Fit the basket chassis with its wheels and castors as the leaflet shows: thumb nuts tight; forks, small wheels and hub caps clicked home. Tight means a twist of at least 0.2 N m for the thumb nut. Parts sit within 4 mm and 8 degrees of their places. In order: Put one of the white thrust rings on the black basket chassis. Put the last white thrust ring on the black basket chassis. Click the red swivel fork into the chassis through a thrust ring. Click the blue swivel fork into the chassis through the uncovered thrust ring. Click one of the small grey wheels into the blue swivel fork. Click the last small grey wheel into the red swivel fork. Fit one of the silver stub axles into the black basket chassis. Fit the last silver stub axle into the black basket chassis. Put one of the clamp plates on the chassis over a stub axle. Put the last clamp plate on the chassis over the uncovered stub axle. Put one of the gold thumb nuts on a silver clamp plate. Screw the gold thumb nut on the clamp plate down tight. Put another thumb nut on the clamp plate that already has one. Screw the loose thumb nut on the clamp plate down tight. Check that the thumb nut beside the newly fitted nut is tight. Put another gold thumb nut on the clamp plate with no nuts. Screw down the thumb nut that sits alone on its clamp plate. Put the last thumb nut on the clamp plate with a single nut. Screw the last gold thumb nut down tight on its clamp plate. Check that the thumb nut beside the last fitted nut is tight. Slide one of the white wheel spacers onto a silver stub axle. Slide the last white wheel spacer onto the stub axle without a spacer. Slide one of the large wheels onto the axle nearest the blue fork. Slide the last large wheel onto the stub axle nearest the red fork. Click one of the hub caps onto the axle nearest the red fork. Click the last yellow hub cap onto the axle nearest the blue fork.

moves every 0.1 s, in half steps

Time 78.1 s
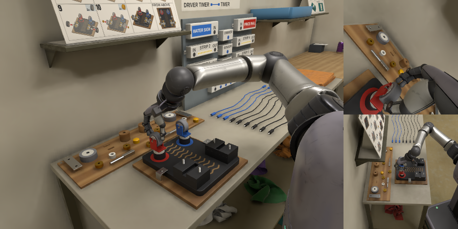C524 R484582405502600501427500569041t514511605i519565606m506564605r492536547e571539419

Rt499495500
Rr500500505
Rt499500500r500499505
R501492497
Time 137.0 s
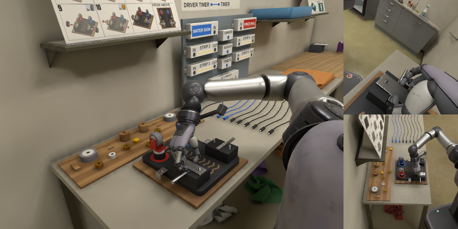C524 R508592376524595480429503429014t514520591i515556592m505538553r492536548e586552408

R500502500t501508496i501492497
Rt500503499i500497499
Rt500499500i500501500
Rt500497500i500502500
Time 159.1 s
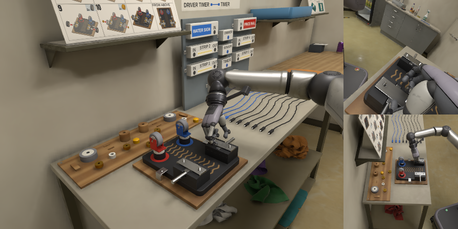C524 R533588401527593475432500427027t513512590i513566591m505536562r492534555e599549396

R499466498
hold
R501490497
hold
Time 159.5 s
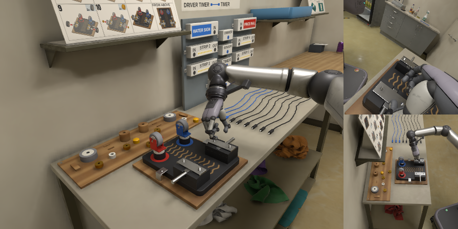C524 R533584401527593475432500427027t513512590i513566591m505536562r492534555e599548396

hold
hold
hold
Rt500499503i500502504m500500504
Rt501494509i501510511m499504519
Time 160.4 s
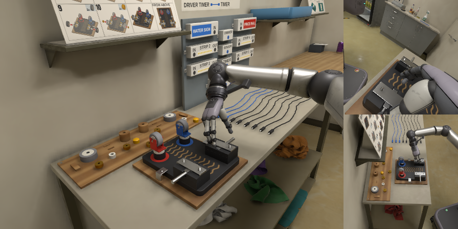C524 R533584401527593475432500427076t515493604i517587604m505575605r492534555e599548396

Rt498496500i503502500m501515500
hold
hold
R485482513503514501500t499502501m500499500
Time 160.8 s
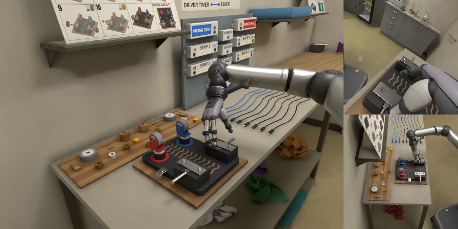C524 R533584401527593475432500427081t513489603i520589604m505589605r492534555e599548396

R471468529507526503500t500504501i500496501m500496500
R456462545509542503500t500505502i500498501m500498501
R446466556511550505500t500511503i500495502m500495501r500500498e483494504
R440470561513556505500t500503501i500497501m500499500r500500501
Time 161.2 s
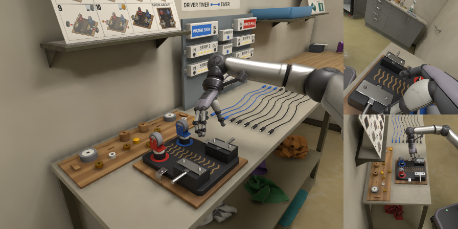C524 R527580407522594474420502440079t513495605i520587605m505586606r492534555e597547396

R437476564514560507500t500506501i500496501m500497500r499500500
R435478564514560507500t500498499i500500499m500499499r500500501
R435482564514560507500t500500499i500496499m500496500
R434488567515560504500t500500499i500496499m500496500
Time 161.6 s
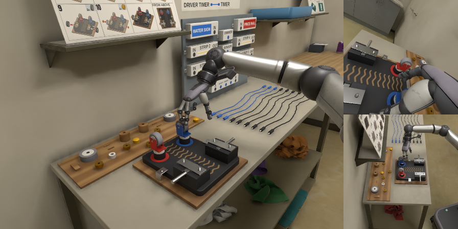C524 R516576418509597476404502472070t513498605i519579607m505582605r492534555e594545397

R433494565515560504500t500502499i500495498m500495500
R435502564516562502500t500503500i501500499m500496500
R435508564516562502500t500504500i501497500m500495500
R435514564517560500500t500505500i500496500m500495500
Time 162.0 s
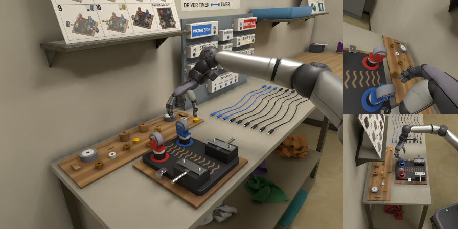C524 R505577429502598482400503505062t513502605i520575606m505576606r492534555e589543397

R433520565516560499500m500495500
R432528563518560498500t500504500i500496500m500495500
R432534563517560496500t500504500i500495500m500495500
R432538563517560496500t500504500i500495500m500495500e425496496
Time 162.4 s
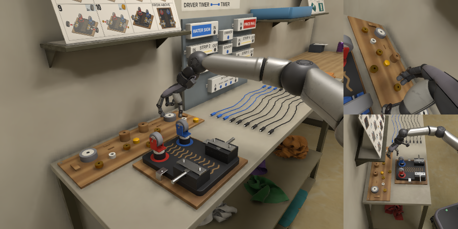C524 R494581439499599490407503537051t513507605i520569605m505570606r492534555e581541397

R432540563517560496500t500504500i500495500m500495500e414498491
R435544561515560494500t500504500i500495500m500495500e408508485
R439546556514556495500t500504500m500496500e402510480
R454556543512542497500t500504500
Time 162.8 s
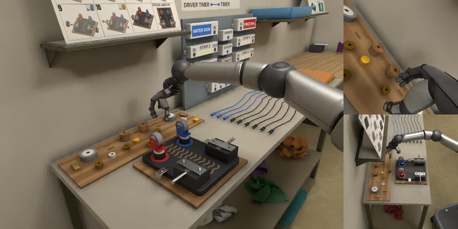C524 R484588449500600497423502564041t513511605i520564605m505565606r492534555e567542395

R470560527509528499500t500501500
R486548515t500505499i500497499m500496499
Rt500502500i500500499m500499500
Ri500501500
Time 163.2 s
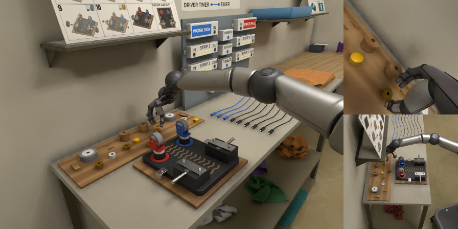C524 R482595452500600500429500570035t513515604i520562605m505562605r492534555e560544393

Rm500502500
Rm500501500
hold
R501500497
R499512496
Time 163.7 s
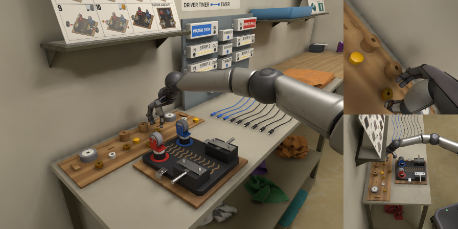C524 R481596452500600500429500570037t513515605i520564605m505564605r492534555e559545393

R499524496
R499534496
R501536497
R501528497
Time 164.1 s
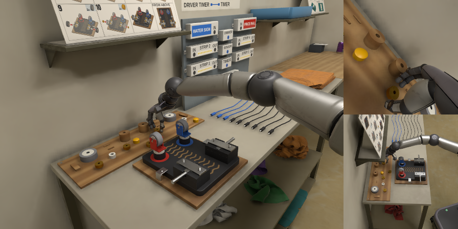C524 R481601452500600500429500570037t513515605i520564605m505564605r492534555e559546393

hold
hold
Rt500505500i500496500m500496500
Ri500495500m500495500
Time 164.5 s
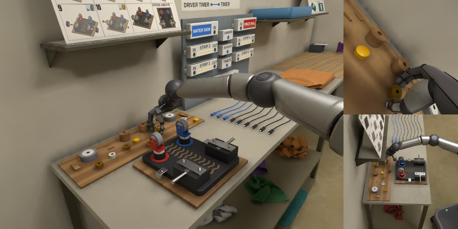C524 R481602452500600500429500570035t513515605i520563605m505563605r492534555e559547393

Rt500505500m500495500
Rt500505500i500495500m500495500
Rt500504500i500495500m500495500
Rt500505500i500495500m500495500
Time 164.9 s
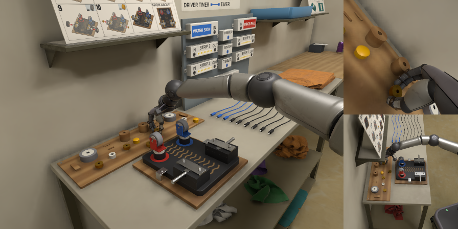C524 R481602452500600500429500570022t513522605i520556605m505556606r492534555e559547393

Rt500505500i500495500m500495500
Rt499500500i500495500m500500499
Rt500504499i500499500m500497499
Rt500509497i499498499m500495498r500500499
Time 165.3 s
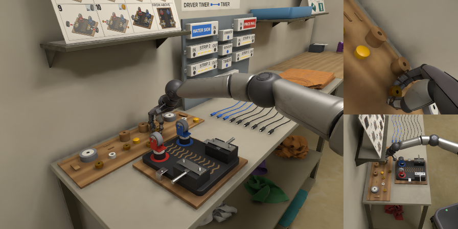C524 R481602452500600500429500570020t513522605i520554606m505555605r492534555e559547393

Rt501514496i499497498m500494498r500500497
Rt501510497
hold
Rr500500498
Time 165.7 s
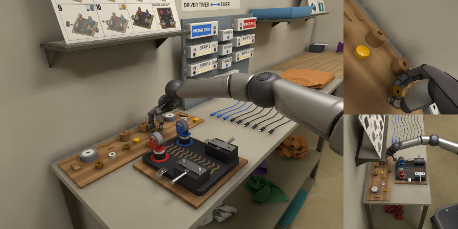C524 R481603452500600500429500570019t513523604i520554605m506555605r492534552e559547393

Rt501510498r500500498
hold
Rr500500498
Rt501511497i500496499r500500498
Rm499494498r500500498
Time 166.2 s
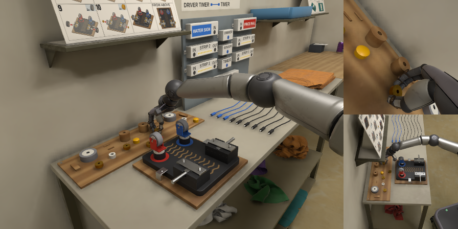C524 R481602452500600500429500570019t513523605i520554605m506555605r492534549e559547393

Rr500501498
hold
R503496498i499495499m500493498
Rr500501499
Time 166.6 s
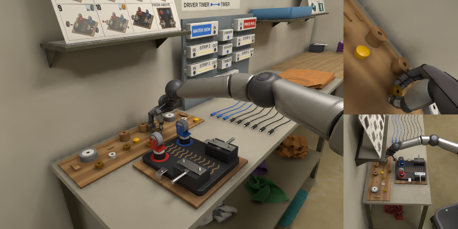C524 R481602452500600500429500570018t513524604i520554605m505555606r492535548e559547393

Rt500511497
hold
hold
R503460493502496499500
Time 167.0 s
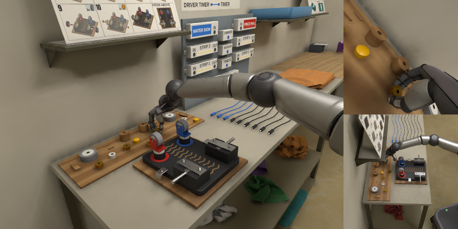C524 R482602452500600500429500570018t513524604i520554605m505555606r492536547e559547393

R508424487502488499500
R529400468500462500500
R552400445499432498500
R575406425499404498500e616492521
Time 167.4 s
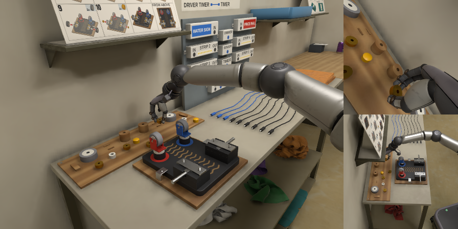C524 R486589447501600500415501553018t513524604i520554605m505555606r492536547e566542395

R587414412500386500500t501513497m500492497r500501500
R594416404498376501500
R596420403498370501500
R593428405498368501500
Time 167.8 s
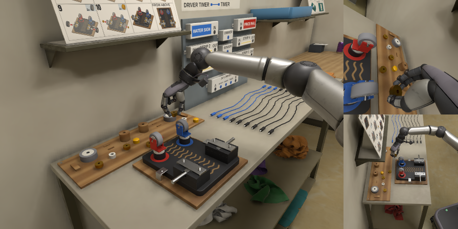C524 R499578435501600500400501501018t513524605i520554605m505555606r492536547e583542397

R586438410498366501500
R579450417498366501500
R574462423497368502500
R566476431497368502500
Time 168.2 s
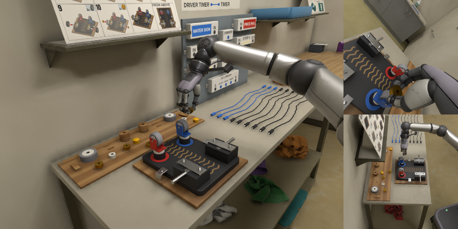C524 R512570422500600501424501436018t513524605i520554605m505555606r492536547e585541397

R559488438497370502500e467498501
R548500450498384501500
R536508461498400501500
R530512470498412501500
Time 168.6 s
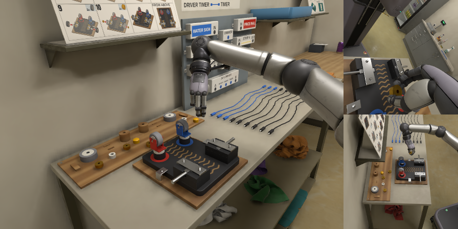C524 R520569414498600500483500401018t513524605i520554605m505555606r492536547e581541397

R526514470498416501500e479470495
R525518473498416501500e482444488
R525518473498416501500e486432483
R528524474498412501500e485434481
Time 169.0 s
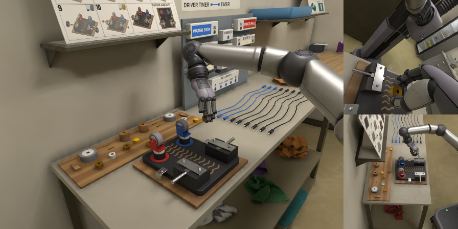C524 R524572410497600499528500404018t513524605i520554605m505555606r492536547e578535395

R532530473498404501500e489446483
R529542475498412501500e494464487
R524554481500432500500
R515550487500456500500
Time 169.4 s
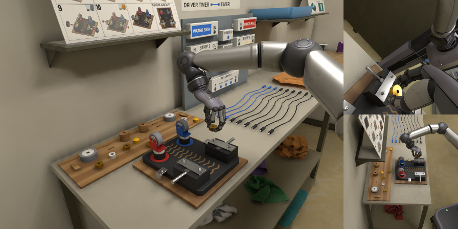C524 R528579406498600497566499425018t513524605i520554605m505555606r492536547e577528393

hold
hold
hold
hold
hold
